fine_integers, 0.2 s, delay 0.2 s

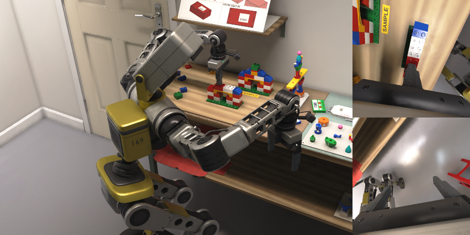R 290 -448 159, 0 0 -100, 0 -100 0, 110. L 426 167 107, 1 0 -100, -86 -50 -1, 0. Base. Camera -455 -1324 1074, 34 76 -55, 89 -45 -8
29039,-44752,15878,-31411,-5,-28,11000,42597,16738,10728,-27194,15634,-213,0,0,0,0

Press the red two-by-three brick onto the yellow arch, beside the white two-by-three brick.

29152,-44718,15890,-31414,-6,1,11000,42604,16739,11333,-27213,15653,-60,96,4,-4,-5
